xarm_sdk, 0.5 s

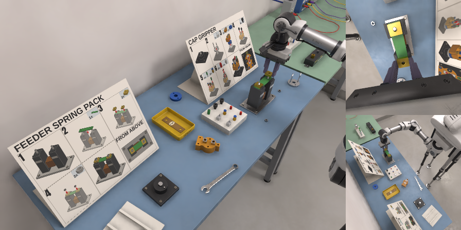R 674 -332 1025, 0 0 -100, 100 -1 0, 30. Base. Camera 305 697 1736, 48 -53 -69, -74 -67 0
arm.set_servo_cartesian([674.2, -332.3, 1024.7, 179.8, -0.3, 89.2])
arm.set_gripper_position(228)
base.move(0.0, 0.0, 0.0)

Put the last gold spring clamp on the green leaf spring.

arm.set_servo_cartesian([674.1, -332.1, 1008.2, 179.7, -0.2, 89.2])
arm.set_gripper_position(0)
